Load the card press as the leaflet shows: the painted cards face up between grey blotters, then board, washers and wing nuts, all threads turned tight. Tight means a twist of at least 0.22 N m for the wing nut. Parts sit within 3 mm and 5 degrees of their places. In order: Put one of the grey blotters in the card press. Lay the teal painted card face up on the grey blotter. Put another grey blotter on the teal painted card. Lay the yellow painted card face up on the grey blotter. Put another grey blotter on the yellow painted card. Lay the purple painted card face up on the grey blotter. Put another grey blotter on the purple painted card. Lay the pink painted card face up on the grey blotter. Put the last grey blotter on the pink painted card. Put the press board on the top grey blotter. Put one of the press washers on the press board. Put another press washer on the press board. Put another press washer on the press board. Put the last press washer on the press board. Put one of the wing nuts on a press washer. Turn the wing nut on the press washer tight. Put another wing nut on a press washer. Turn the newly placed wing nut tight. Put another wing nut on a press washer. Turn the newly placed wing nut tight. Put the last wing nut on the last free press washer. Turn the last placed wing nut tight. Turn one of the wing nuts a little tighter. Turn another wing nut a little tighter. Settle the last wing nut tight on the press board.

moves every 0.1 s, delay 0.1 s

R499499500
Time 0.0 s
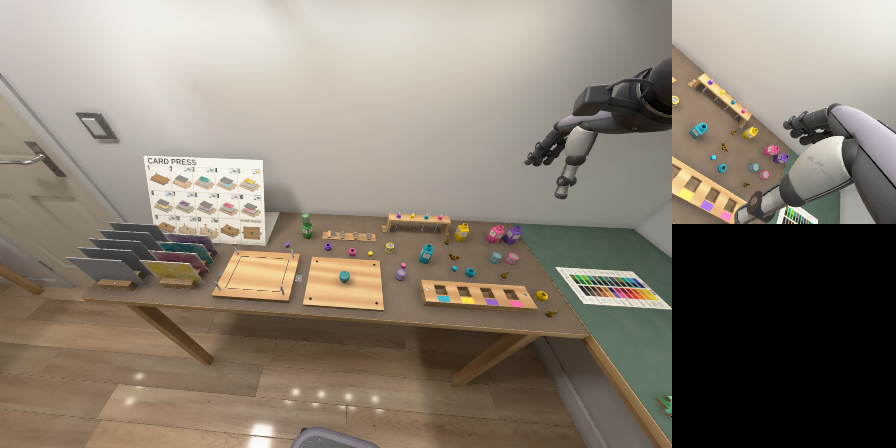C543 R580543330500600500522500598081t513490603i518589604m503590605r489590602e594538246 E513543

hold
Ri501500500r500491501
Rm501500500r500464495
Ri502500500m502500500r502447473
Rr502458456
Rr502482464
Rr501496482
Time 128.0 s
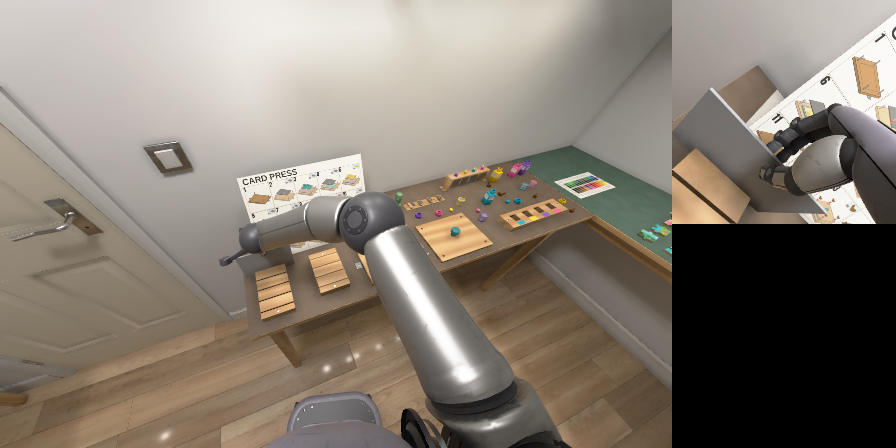C549 R442641350500600500465500594009t513528605i520550606m505550605r492534555e510558305 E495549

Rt500505500i500494500m500495500
R500499499t500506500i500495500m500495500
Rt500506498i499497499m500498499
Rt502514494i498494497m500495496r500500498
Rt503522489i497491495m499491494
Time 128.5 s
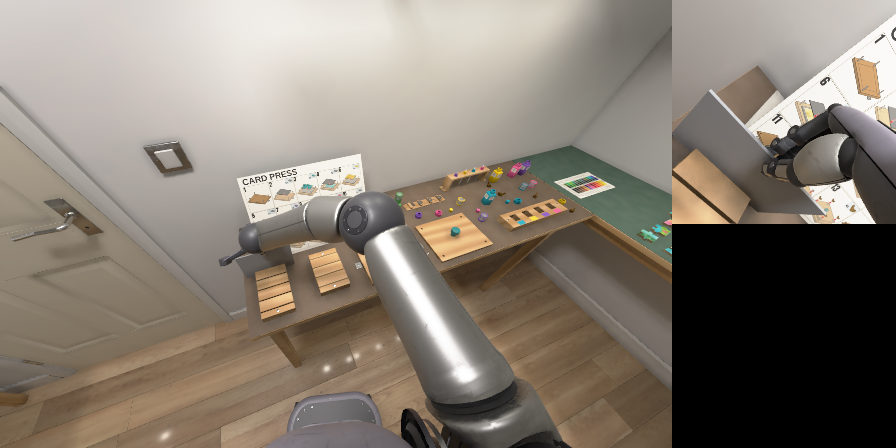C549 R441641350500600500465500594000t512532605i520544606m505545606r492534555e510558305 E495549

Rt503523489i497491495r500500497
Rt503524489i497488494m499490495
Rt503523490r500500498
R500498499r500500498
R500490499r500500498
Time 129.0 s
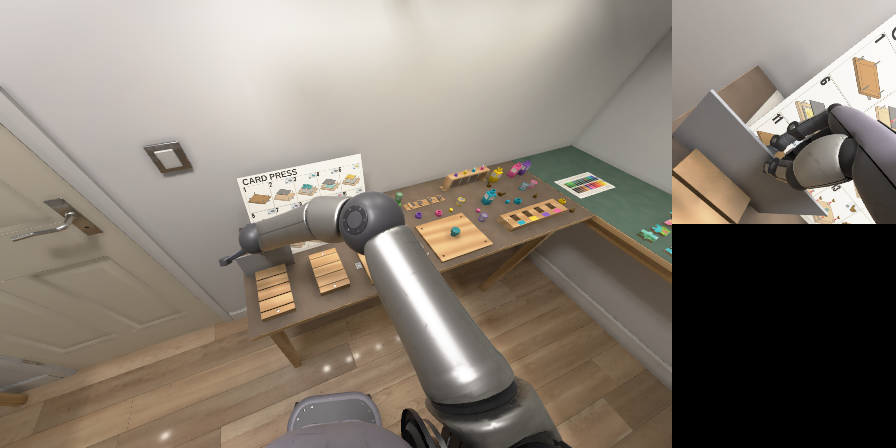C549 R442641350500600500465500594000t512533605i522543605m501543604r492534551e510558305 E495549

R500478499
R500459499t503524489r500500498
R500444499
R500431499500501500500
R503426499500503500500m503490495r500501499
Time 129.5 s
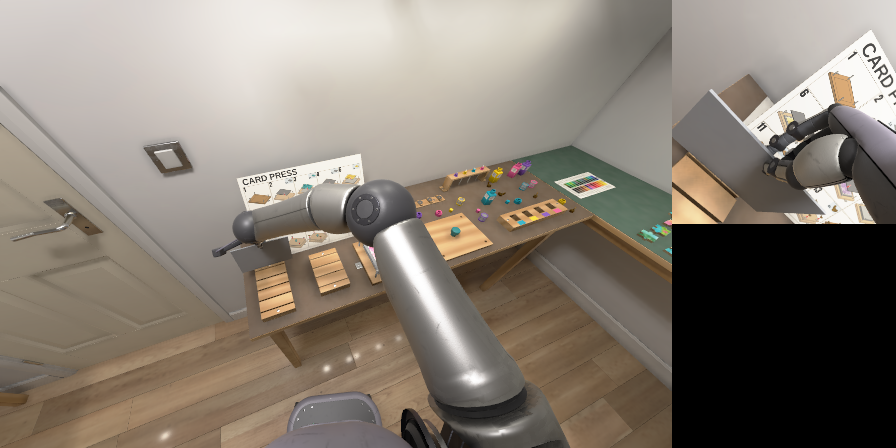C549 R442629350500600500465500594000t512533605i522542605m501543605r492534549e512552304 E495549

R516433499499512504500
R532447499497523508500
R549469500495536513500
R561489500494544516500i494488495m503490494r500501499
R567503500494549518500
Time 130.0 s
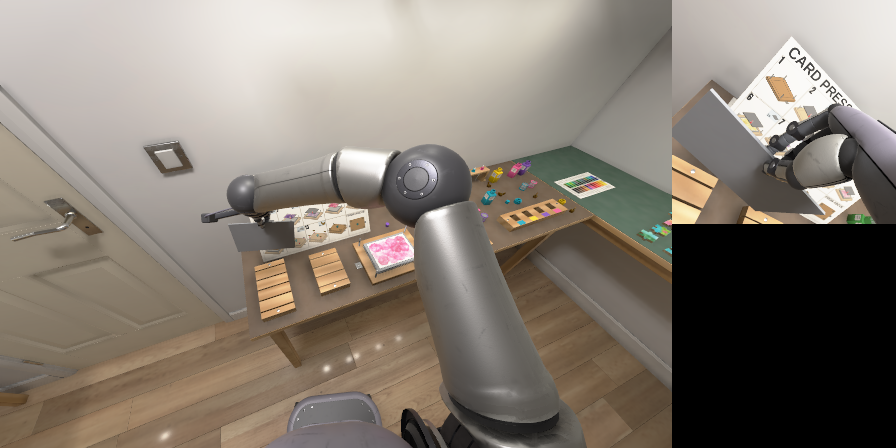C549 R451608350491600498490501599000t512533605i522543605m501543605r492535548e522538301 E495549

R570510500494551519500
R570512499493552519500
R570512498493552519500t501523490m503492496
R570513499493552519500
R569513499493552519500t499522490i503484493m501494497
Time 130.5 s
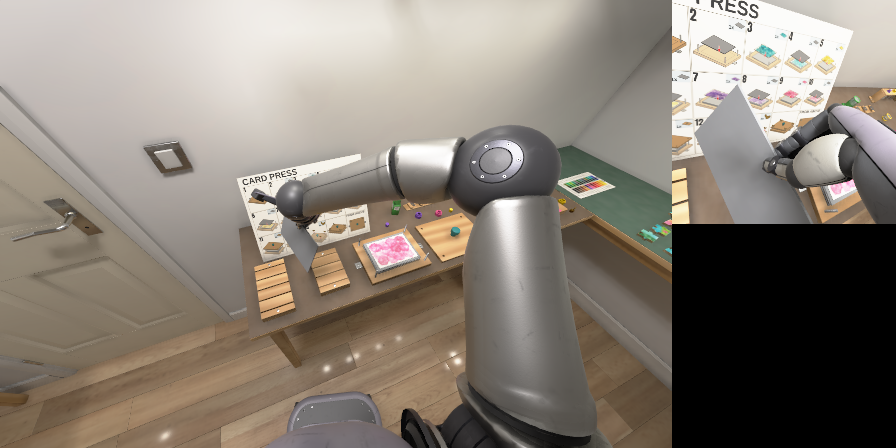C549 R477611351466594504553516584000t514534605i514545606m505542604r492536547e538532299 E495549

R568514501493552519500t498524489i502488495m498492495
R567515502493552519500
R566515504493552518500i501487494
R565516504493552518500t499523489
R564517506493552518500m499490494
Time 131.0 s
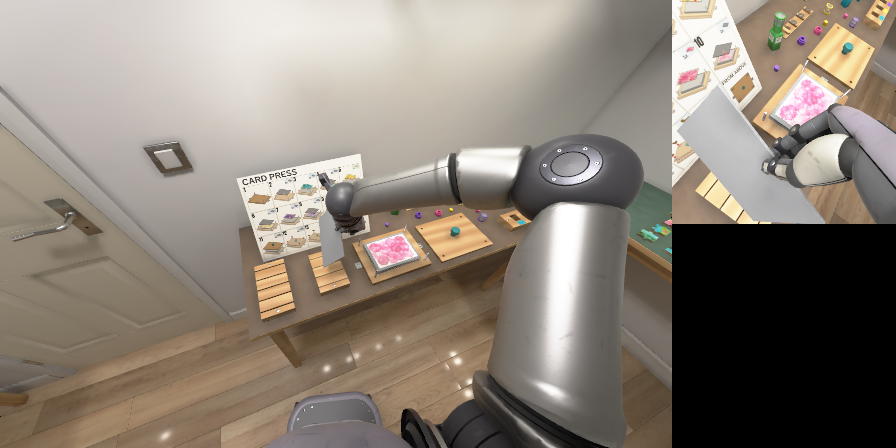C549 R503617353452584525586540530000t513533605i517544606m505542605r492536547e554533297 E495549

R563518507493552519500
R562518508493552519500
R562518509494552519500
R561518509493552518500
R560517509494551518500
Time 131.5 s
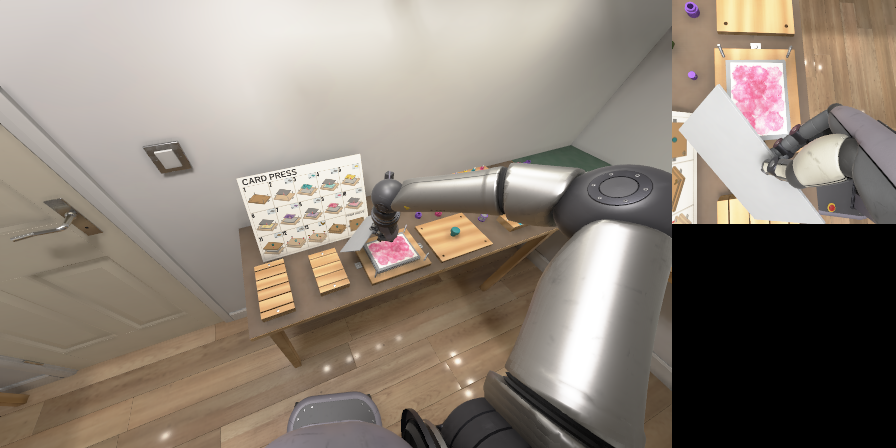C549 R528623357458576550571562467000t513533605i517543605m507542605r492536547e570540294 E495549

R555517509494548517500
R548517508495542515500
R534520505496529510500
R519521503498517506500
R508517500
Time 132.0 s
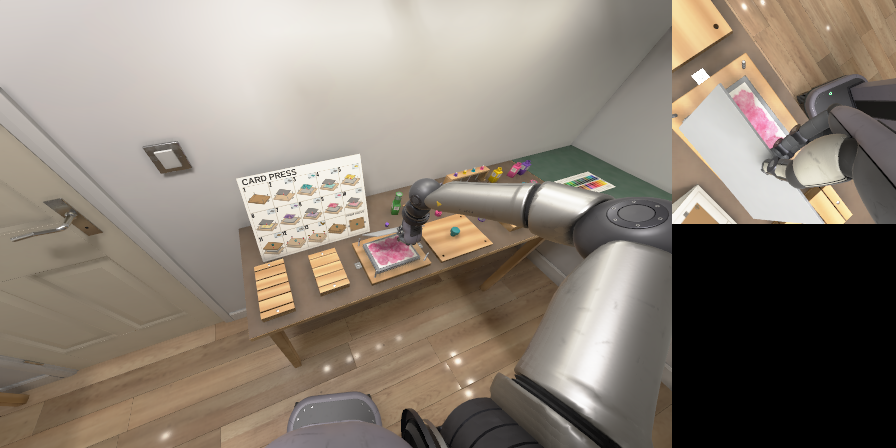C549 R547631361476573564529568433000t513533605i517543605m507542605r492536547e579548291 E495549

R502510500
hold
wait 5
R498499499
hold
hold
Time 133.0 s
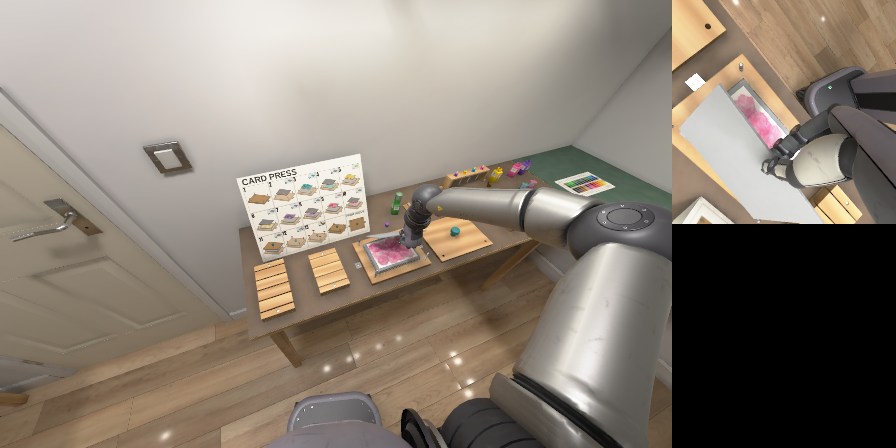C549 R549634361477573564525568431000t513533605i517543605m507542605r492536547e580550292 E495549

hold
hold
R500506496502498498500
R500513494504495496500e498498500
R501518492506494495500
R501519492506493495500
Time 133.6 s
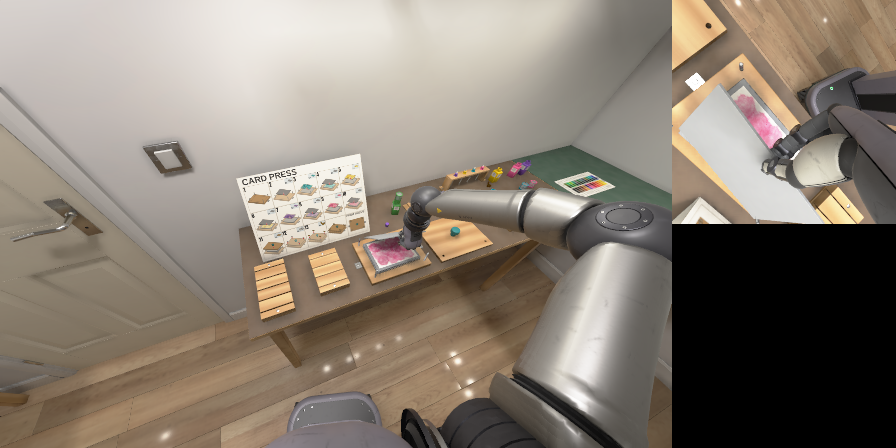C549 R549636360477572565527569433000t513533605i517543605m507542605r492536547e580550292 E495549

R501516493505495496500
R500512495t500518492i500490496m498493496
Rt500506498i500497499m499498499
R499503499t500499500i500501500m500501500
Rt500498500i499502500m501502500
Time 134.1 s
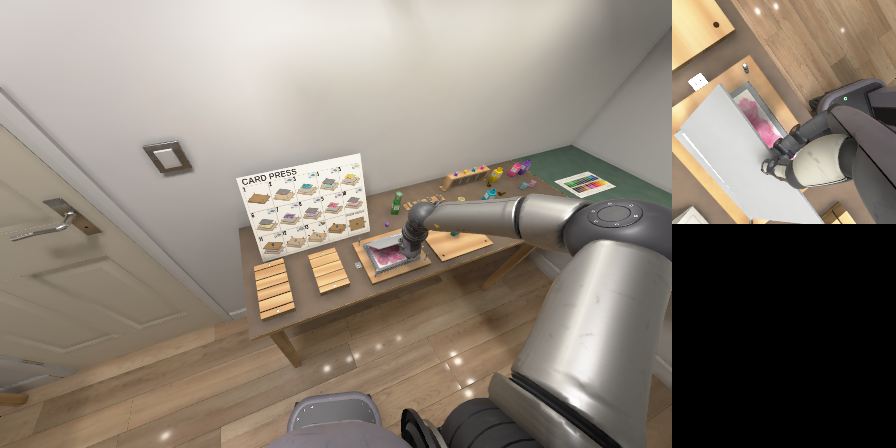C549 R549642358476570568534571439000t514533605i517544606m506543605r492536547e579550292 E495549

Rt499497500i499503500m501503500
Rt500496500i499504500m501504500
Rt499492500i501510501m501510500r500499504
Rt499494499i501509500m499509500
Ri502506500m499506500r500499505
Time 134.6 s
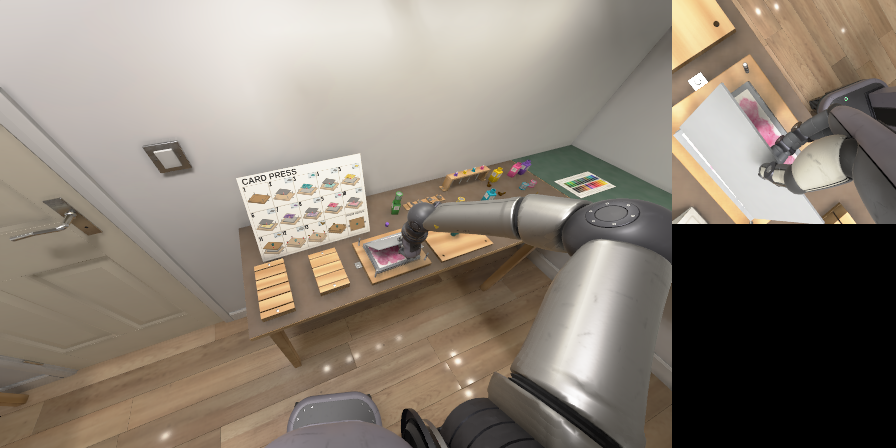C549 R549642359476570568535571439009t513527605i517549606m507549605r492535548e579550293 E495549

Rt500499499r500499505
R500499499501500500500i502500500m499500500
R500498497504502503500
R501498495507503506500r500500501
R502500493507505508500t500500501
